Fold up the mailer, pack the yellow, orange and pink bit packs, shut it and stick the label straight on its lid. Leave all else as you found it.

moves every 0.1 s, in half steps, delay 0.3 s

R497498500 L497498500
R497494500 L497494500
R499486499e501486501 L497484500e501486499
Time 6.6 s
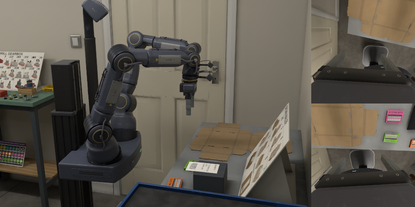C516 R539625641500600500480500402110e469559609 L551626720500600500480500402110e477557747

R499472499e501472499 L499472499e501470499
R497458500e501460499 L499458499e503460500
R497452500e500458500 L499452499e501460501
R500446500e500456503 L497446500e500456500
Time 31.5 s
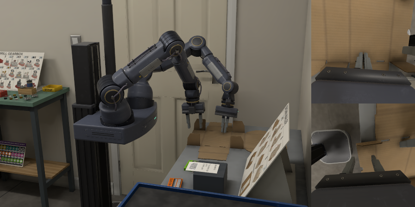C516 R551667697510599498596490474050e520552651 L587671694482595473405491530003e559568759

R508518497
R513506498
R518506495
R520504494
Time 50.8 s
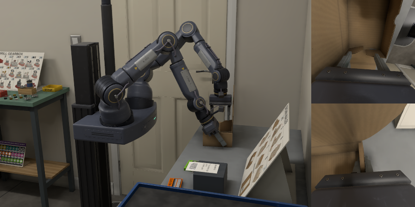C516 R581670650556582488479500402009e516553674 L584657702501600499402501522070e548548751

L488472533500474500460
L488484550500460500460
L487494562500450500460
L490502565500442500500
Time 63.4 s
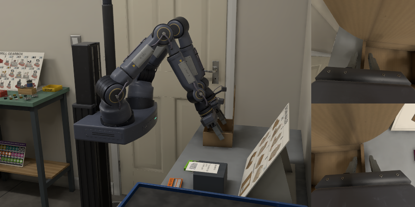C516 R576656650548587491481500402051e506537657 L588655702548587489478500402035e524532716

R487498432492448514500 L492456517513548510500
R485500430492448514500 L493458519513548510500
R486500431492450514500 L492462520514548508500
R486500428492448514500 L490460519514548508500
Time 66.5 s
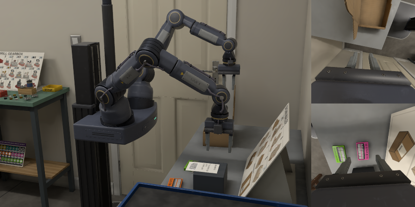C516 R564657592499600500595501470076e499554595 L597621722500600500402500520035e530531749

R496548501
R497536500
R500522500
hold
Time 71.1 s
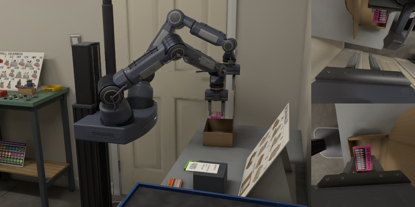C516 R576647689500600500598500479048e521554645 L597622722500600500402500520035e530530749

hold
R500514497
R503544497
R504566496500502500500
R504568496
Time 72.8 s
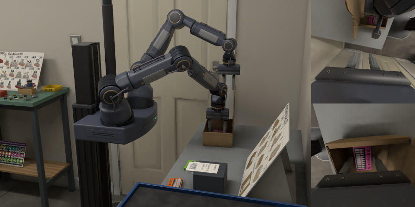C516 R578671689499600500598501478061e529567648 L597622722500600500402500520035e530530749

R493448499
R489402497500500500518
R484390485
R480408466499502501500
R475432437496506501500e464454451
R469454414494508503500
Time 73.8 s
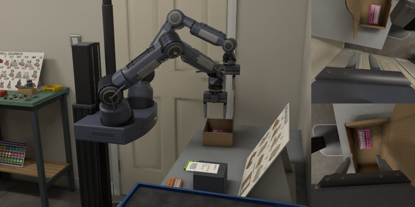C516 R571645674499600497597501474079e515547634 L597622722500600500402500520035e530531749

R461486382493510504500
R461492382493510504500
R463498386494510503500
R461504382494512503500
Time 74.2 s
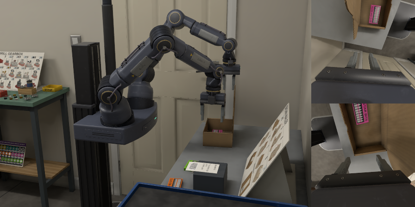C516 R564641649496600493594502467079e505541621 L597622722500600500402500520035e530531749

R461508385493510504500
R461508388493510504500
R461508388494510503500
R461508385494510503500
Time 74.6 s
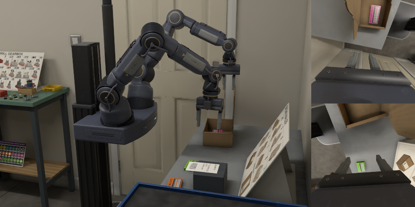C516 R556641623493599490591502459079e497539612 L597622722500600500402500520035e530531749

R461508382493510504500
R461508385492510503500
R461508385493510502500
R461508385494510503500
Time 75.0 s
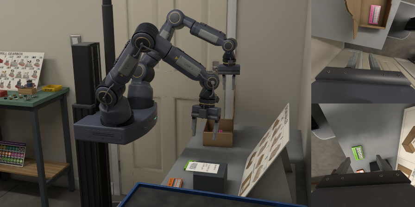C516 R549644599489598486588503453079e491539605 L597622722500600500402500520035e530531749

R461508385494512503500
R460510386493510504500
R460508386492510503500
R461508385493510502500
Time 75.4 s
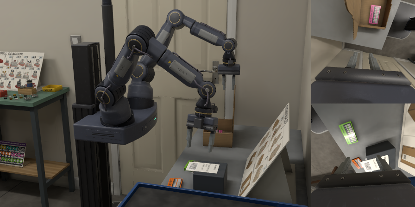C516 R541646574486597483584503446079e488542598 L597622722500600500402500520035e530531749

R463508386493510502500
R461508388494510503500
R460508386493510504500
R461508388492510503500
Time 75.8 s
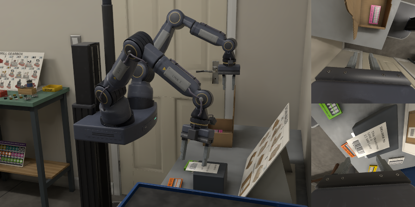C516 R533648549482596480580502439079e486548591 L597622722500600500402500520035e530531749

R461508388493510502500
R463508397494510503500
R478504437
R491500478497502500500
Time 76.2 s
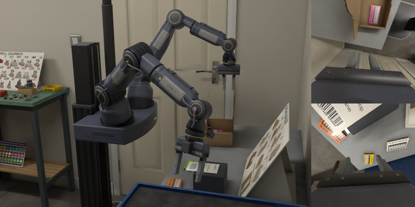C516 R525650524478595477575501433079e487559583 L597622722500600500402500520035e530531749

R497496497
R499496501
hold
hold
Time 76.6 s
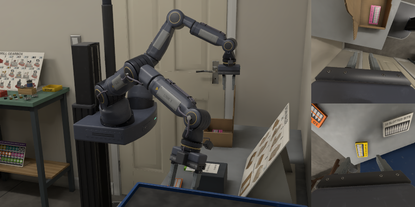C516 R521651512476594476572501431079e487565580 L597622722500600500402500520035e530531749

hold
hold
R499498504
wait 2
R500496503
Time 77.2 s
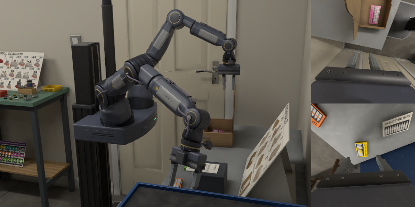C516 R521651512476594476572500431079e487564580 L597622722500600500402500520035e530531749

hold
R496502501500500500489
R487524496
R479548490500502500500
R477558486
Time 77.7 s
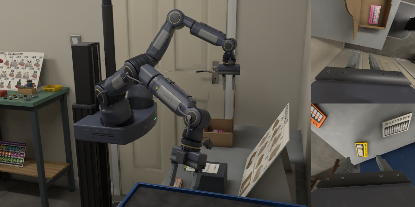C516 R521651512476594476572500431079e487564580 L597622722500600500402500520035e530531749

R479556488
R480552489e495536482
R486544492e497534483
R490534493
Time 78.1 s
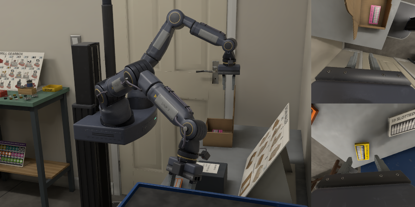C516 R517663509476594476571501430068e487571577 L597622722500600500402500520035e530531749

R493520496
R496508499
hold
hold
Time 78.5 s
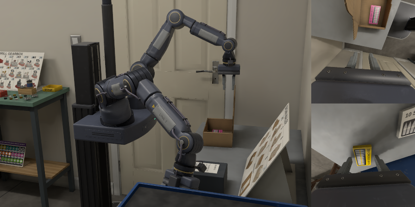C516 R514671507476594476572501430068e486576575 L597622722500600500402500520035e530530749

R500498503500502500476
hold
hold
hold
hold
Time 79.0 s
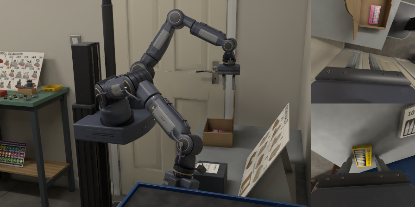C516 R514671507476594476571501429068e486577575 L597622722500600500402500520035e530530749

hold
hold
R499496501500500500495
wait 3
R507462510
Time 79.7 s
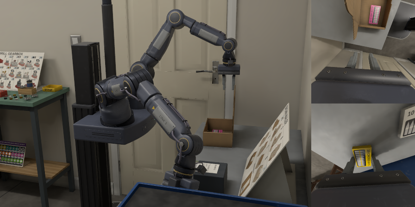C516 R514671507476594476571501429048e486577575 L597622722500600500402500520035e530530749

R515428520
R522410532
R525418546500498500500
R529430565500496500500
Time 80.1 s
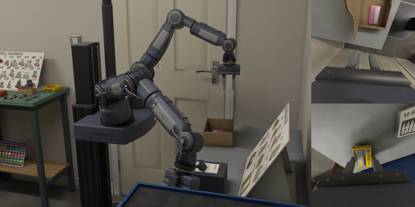C516 R516664509476594476571500429048e486571576 L597622722500600500402500520035e530530749

R531446583500492500500
R533462601500490500500
R532476608500488500500
R532480611500488500500
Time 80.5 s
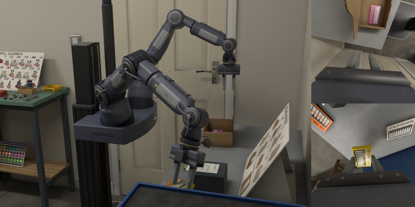C516 R523649522477594475573500432048e485556584 L597622722500600501402500520035e530531749

R532480614500490500500
R532480614501490501500
R533482613501488501500
R532482611500488500500
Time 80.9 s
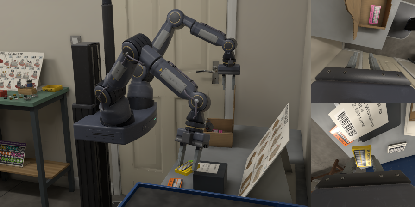C516 R530644546479594473579500439048e486545594 L597622722500600500402500520035e530531749

R532482614500488500500
R533480613500490500500
R533480613501490501500e513488529
R533482615503488500500
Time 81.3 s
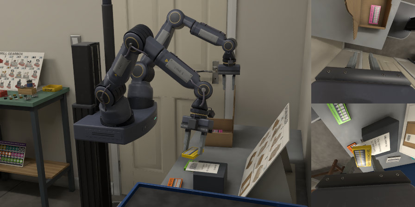C516 R537641570481594471584500446048e487538603 L597622722500600500402500520035e530531749

R532484611501488499500
R533482615500488500500
R532482614500488500500
R532482611500488500500
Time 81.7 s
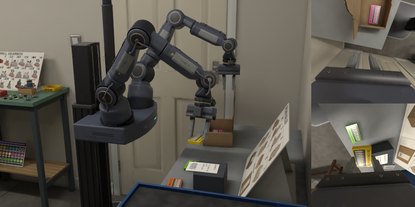C516 R544637595484594470588500453048e490535610 L597622722500600500402500520035e530531749

R533484613500488500500
R535494608501490501500
R537506608501490501500
R540520608501488499500
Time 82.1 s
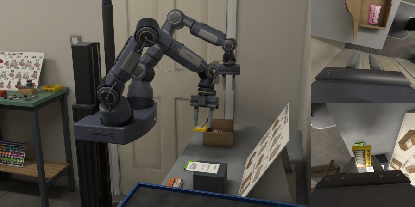C516 R550634616486594468592500460048e495535617 L597622722500600500402500520035e530531749

R543528605500488497500
R543534602500488500500
R544538601500488500500
R543540600501488499500
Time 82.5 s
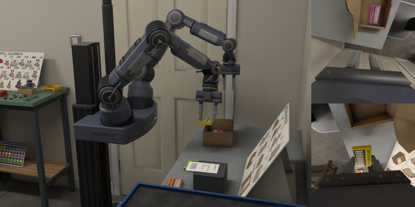C516 R560637642489594467595500469048e508540631 L597622722500600500402500520035e530531749

R538536590501490499500
R524522559501494499500
R507506521
R500498503501498499500
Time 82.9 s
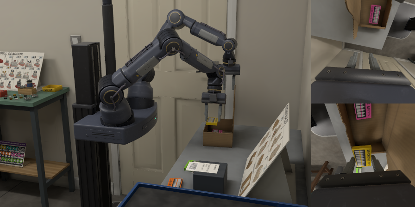C516 R569646664491594466597501477048e519550645 L597622722500600500402500520035e530531749

R499498499
hold
hold
R497498497
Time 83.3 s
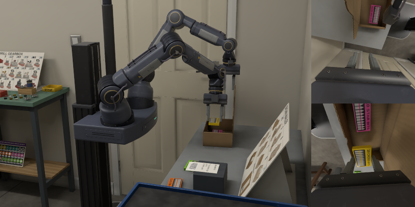C516 R571647667492594467598500479048e520552647 L597622722500600500402500520035e530531749

hold
R496498496
R496498493
hold
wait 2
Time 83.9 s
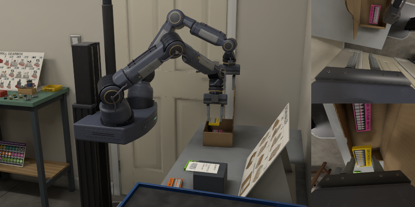C516 R571647667492594467598500479048e520552646 L597622722500600500402500520035e530531749

R501528499
R506558494
R506568494
R504564496e526542502
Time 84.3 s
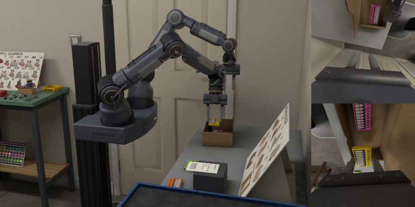C516 R571647666493594467598500479048e521553647 L597622722500600500402500520035e530531749

R501560499e523542502
R499556499
R499540499
R499522499500500500513
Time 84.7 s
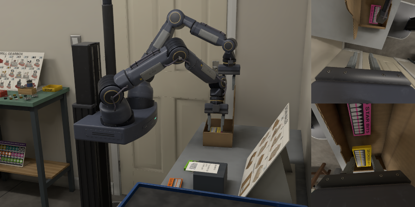C516 R572662665492594467598501479048e526561648 L597622722500600500402500520035e530531749

R499510499
hold
hold
hold
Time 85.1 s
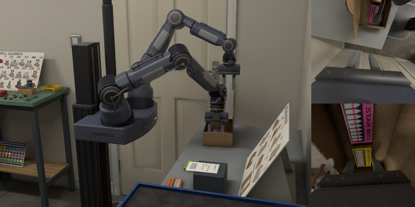C516 R572670665492594467598501478048e528565649 L597622722500600500402500520035e530531749

R497498500
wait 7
R494450500
R489404497500500500540
R480394486500504497540
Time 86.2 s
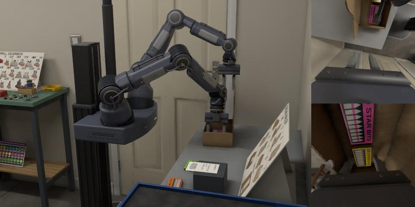C516 R572670665492594467598501478061e528565649 L597622722500600500402500520035e530531749

R473418471501510496540
R465446447504522493540
R458474429507532490540
R450490413510538487528
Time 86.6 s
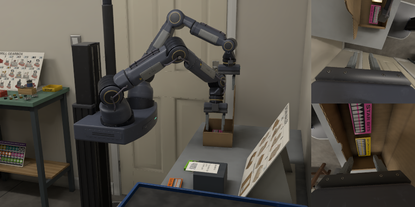C516 R570653663493594467597499476061e520552644 L597622722500600500402500520035e530531749

R446498406510540487500
R446502403510538487500
R447502405510538487500
R447502405510540487500
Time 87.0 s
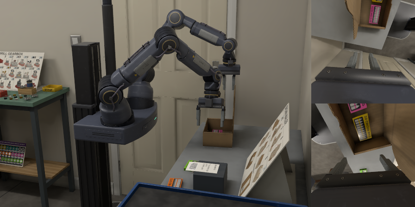C516 R561647647494596474589493454107e509542630 L597622722500600500402500520035e530531749

R447502405507540487500
R446502403507538487500
R447502405510538487500
R449502403510540487500
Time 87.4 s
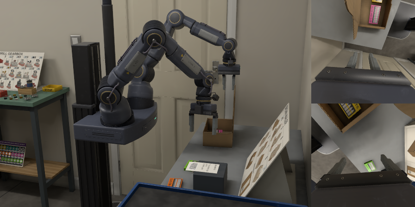C516 R550648627497598483571490430107e496536618 L597622722500600500402500520035e530531749

R450502405508538486500
R449502406507538487500
R447502405508538489500
R452502406510538487500
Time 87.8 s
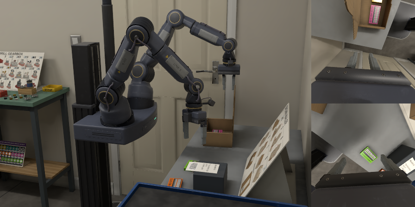C516 R539649606502599489546489412107e483532609 L597622722500600500402500520035e530531749

R452502403508538486500
R450500405507538487500
R449500406507538487500
R450500405508538486500
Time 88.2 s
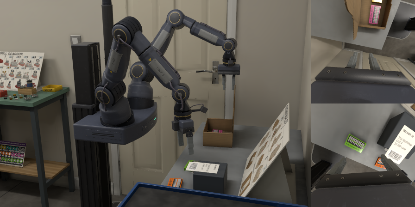C516 R529650585510599494518493402107e472532602 L597622722500600500402500520035e530531749

R453502413507534487500
R472500448504522493500
R488500480
R499498499500502500500
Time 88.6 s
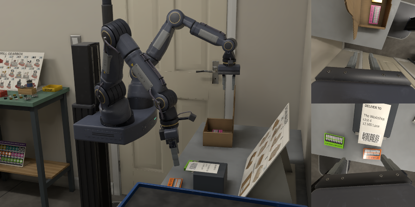C516 R518650564519598497489499401107e463535596 L597622722500600500402500520035e530531749

hold
R499498501
hold
hold
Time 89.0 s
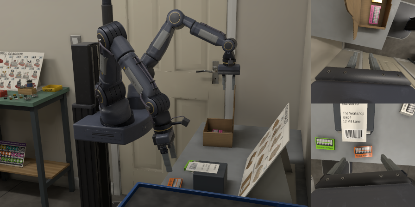C516 R516650559520598497482500402107e462535595 L597622722500600500402500520035e530531749

hold
R499498504
R500498506
hold
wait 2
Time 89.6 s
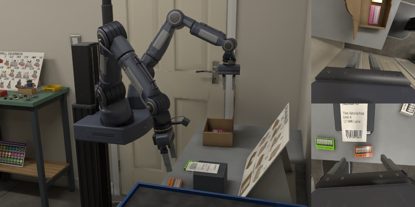C516 R516650560520598496482500402107e462535595 L597622722500600500402500520035e530531749

R500528500500500500490
R503554500
R504564499500502500500
R506556500
R506552500
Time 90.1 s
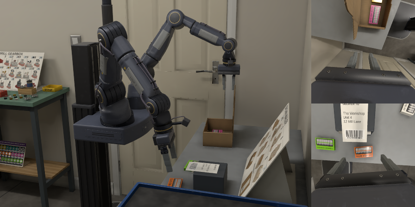C516 R516655560520598497482500402107e465538592 L597622722500600500402500520035e530531749

R506546500
R506534500
R504520501
R501508501
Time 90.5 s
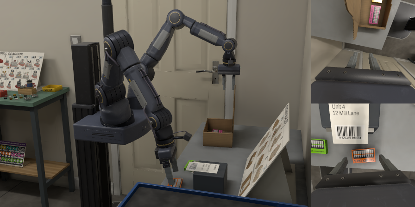C516 R518666559520598497481500402097e470544588 L597622722500600500402500520035e530531749

hold
hold
R499498501500500500477
hold
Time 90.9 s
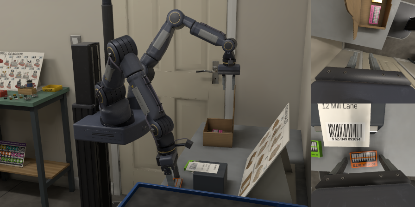C516 R519671559520598496481500402097e472547585 L597622722500600500402500520035e530531749

hold
hold
hold
hold
hold
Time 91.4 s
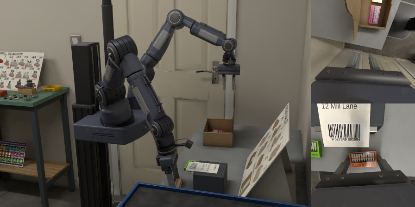C516 R519671559520598496481500402080e472547585 L597622722500600500402500520035e530531749

hold
R492462503
R486424506
R488406516
R493416530
R509434551
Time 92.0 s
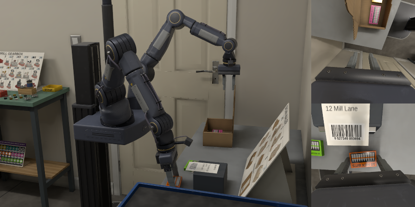C516 R517664559520598496481500402080e468542589 L597622722500600500402500520035e530531749

R525456574e494468538
R543478594
R551490605
R556496609
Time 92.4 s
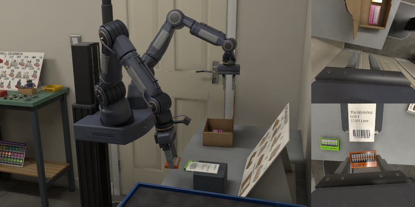C516 R519650570520598496481500402080e464533599 L597622722500600500402500520035e530531749

R554496611501502499500
R553498609
R553498609
R556496609
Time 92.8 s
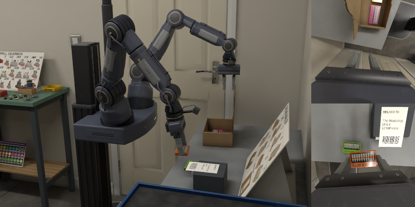C516 R531648593520598496481500402080e472529606 L597622722500600500402500520035e530531749

R556496612
R553496609500502500500
R554496608
R556496609
